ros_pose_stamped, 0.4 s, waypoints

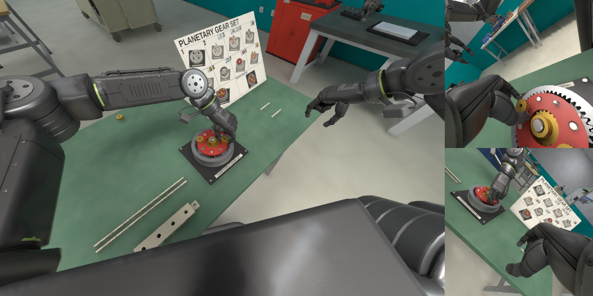R 351 -341 182, 1 0 -100, 82 58 1, 25, tips 12 13 105, 12 66 106, 5 36 62, -9 33 55, -18 33 50. L 409 -90 83, 0 1 -100, 52 85 1, 14, tips 12 -21 105, 13 -56 105, 6 -38 53, -8 -36 47, -18 -35 43. Base. Head -13 57. Camera 122 -17 485, 53 -12 -84, -22 -98 0
right_pose: {position: {x: 0.3515, y: -0.3406, z: 0.1819}, orientation: {x: 0.460, y: 0.888, z: 0.002, w: 0.003}}
right_gripper: {position: 0.0250}
right_thumb: {thumb_x: 0.0125, thumb_y: 0.0134, thumb_z: 0.1046}
right_index: {index_x: 0.0124, index_y: 0.0658, index_z: 0.1057}
right_middle: {middle_x: 0.0051, middle_y: 0.0362, middle_z: 0.0621}
right_ring: {ring_x: -0.0087, ring_y: 0.0335, ring_z: 0.0553}
right_little: {little_x: -0.0181, little_y: 0.0329, little_z: 0.0502}
left_pose: {position: {x: 0.4086, y: -0.0898, z: 0.0833}, orientation: {x: 0.271, y: 0.963, z: 0.003, w: 0.001}}
left_gripper: {position: 0.0138}
left_thumb: {thumb_x: 0.0119, thumb_y: -0.0208, thumb_z: 0.1051}
left_index: {index_x: 0.0133, index_y: -0.0565, index_z: 0.1052}
left_middle: {middle_x: 0.0057, middle_y: -0.0378, middle_z: 0.0527}
left_ring: {ring_x: -0.0081, ring_y: -0.0357, ring_z: 0.0472}
left_little: {little_x: -0.0183, little_y: -0.0354, little_z: 0.0428}
base: {forward: 0.0000, left: 0.0000, turn_left: 0.000}
head: {pan: -0.218, tilt: 0.993}

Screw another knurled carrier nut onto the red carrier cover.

right_pose: {position: {x: 0.3515, y: -0.3408, z: 0.1817}, orientation: {x: 0.461, y: 0.888, z: 0.002, w: 0.003}}
right_gripper: {position: 0.0251}
right_thumb: {thumb_x: 0.0126, thumb_y: 0.0134, thumb_z: 0.1046}
right_index: {index_x: 0.0124, index_y: 0.0659, index_z: 0.1057}
right_middle: {middle_x: 0.0048, middle_y: 0.0368, middle_z: 0.0617}
right_little: {little_x: -0.0179, little_y: 0.0329, little_z: 0.0503}
left_pose: {position: {x: 0.4087, y: -0.0895, z: 0.0833}, orientation: {x: -0.102, y: 0.995, z: 0.003, w: 0.002}}
left_gripper: {position: 0.0169}
left_thumb: {thumb_x: 0.0139, thumb_y: -0.0188, thumb_z: 0.1051}
left_index: {index_x: 0.0133, index_y: -0.0585, index_z: 0.1052}
left_middle: {middle_x: 0.0058, middle_y: -0.0378, middle_z: 0.0527}
left_ring: {ring_x: -0.0082, ring_y: -0.0349, ring_z: 0.0477}
left_little: {little_x: -0.0181, little_y: -0.0355, little_z: 0.0427}
head: {pan: -0.215, tilt: 0.992}
